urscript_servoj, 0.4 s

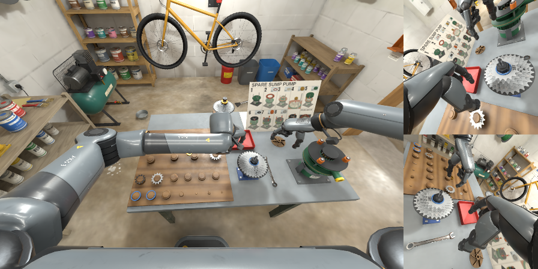R joints 58 100 -78 112 123 -36 -46, 504 -357 208, 0 -1 -100, 61 80 -1, 50, tips 16 1 124, 28 91 125, 6 44 75, -13 40 66. L joints 62 25 -78 100 40 -58 47, 504 -147 169, -3 2 -100, -68 73 4, 26, tips 17 -17 123, 26 -76 125, 6 -44 74, -13 -41 65. Torso joints 796. Base. Head 0 50. Camera 127 0 706, 64 0 -77, 0 -100 0
servoj([1.0198, 1.7473, -1.3527, 1.9592, 2.1517, -0.6291, -0.8077]) # right
rq_move(123) # right
set_thumb([0.016, 0.001, 0.124]) # right
set_index([0.028, 0.091, 0.125]) # right
set_middle([0.006, 0.044, 0.075]) # right
set_ring([-0.013, 0.040, 0.066]) # right
servoj([1.0745, 0.4446, -1.3561, 1.7503, 0.6932, -1.0161, 0.8290]) # left
rq_move(186) # left
set_thumb([0.017, -0.017, 0.123]) # left
set_index([0.026, -0.076, 0.125]) # left
set_middle([0.006, -0.044, 0.074]) # left
set_ring([-0.013, -0.041, 0.065]) # left
set_torso([0.796])
set_base([0.000, 0.000, 0.0000])
set_head([-0.0010, 0.8800])

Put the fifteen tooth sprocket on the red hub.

servoj([1.0195, 1.7471, -1.3529, 1.9583, 2.1519, -0.6292, -0.8085]) # right
set_thumb([0.017, 0.002, 0.124]) # right
servoj([1.0021, 0.5203, -1.4036, 1.6790, 0.6503, -0.8484, 0.7606]) # left
rq_move(164) # left
set_thumb([0.017, -0.011, 0.123]) # left
set_index([0.027, -0.081, 0.125]) # left
set_middle([0.006, -0.044, 0.075]) # left
set_ring([-0.013, -0.041, 0.066]) # left
set_base([0.000, 0.000, 0.0001])
set_head([-0.0026, 0.8798])
